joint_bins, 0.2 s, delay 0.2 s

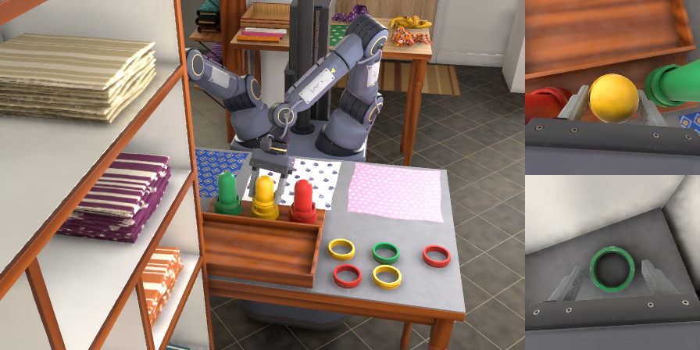R joints 4 50 -13 61 -16 37 10, 711 -362 27, 48 -13 -87, -25 -97 0, 84. L joints -28 38 6 99 -53 35 54, 528 -24 72, 48 -13 -87, -26 -97 0, 67. Torso joints 399. Base. Camera 1716 233 940, -82 -18 -55, -20 98 -2

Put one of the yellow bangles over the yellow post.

129 130 128 127 128 127 128 195 128 130 126 129 126 125 130 131 128 128 128 128
